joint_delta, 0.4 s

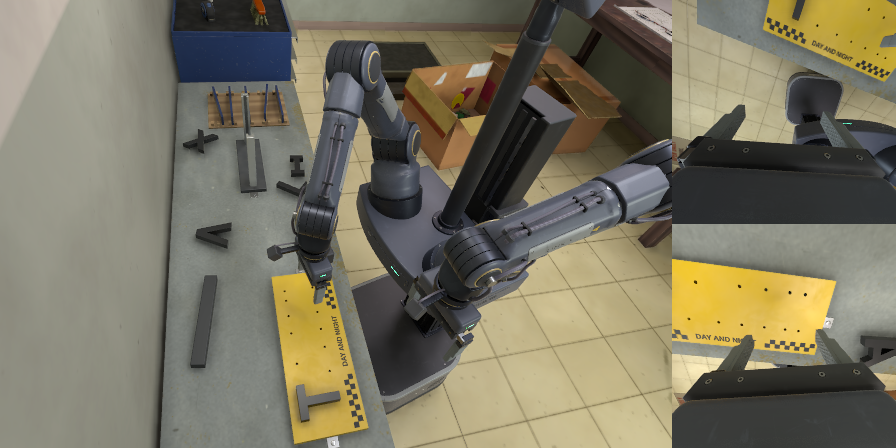R joints -34 46 0 99 -22 49 53, 414 27 92, 0 1 -100, -5 -100 -1, 89. L joints -11 -10 -12 120 -23 72 8, 296 288 240, 0 0 -100, 0 -100 0, 110. Torso joints 502. Base. Camera 680 485 919, -37 -54 -75, -88 46 11

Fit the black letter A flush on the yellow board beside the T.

R576374481672463439403500 L500500500500499500501500 B500500500
